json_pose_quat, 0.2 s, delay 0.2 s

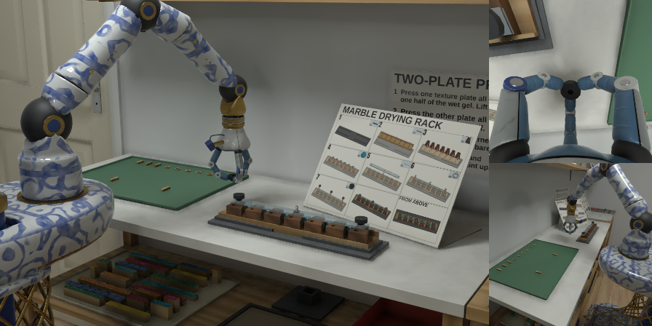R 511 -195 73, 0 1 -100, 60 80 1, 25, tips 0 -21 132, 18 10 132, -18 10 131. Base. Camera -947 -1215 597, 80 54 -26, 56 -83 -1
{"arm": {"position": [0.511, -0.195, 0.073], "rotation": [0.002, -0.317, -0.948, -0.005], "gripper": 0.025, "thumb": [0.000, -0.021, 0.132], "index": [0.018, 0.010, 0.132], "middle": [-0.018, 0.010, 0.131]}, "base": [0.000, 0.000, 0.000]}

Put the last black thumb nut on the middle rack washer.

{"arm": {"position": [0.471, -0.304, 0.084], "rotation": [-0.002, -0.098, -0.995, -0.003], "gripper": 0.010, "thumb": [0.000, -0.019, 0.131], "index": [0.015, 0.009, 0.130], "middle": [-0.015, 0.008, 0.130]}}
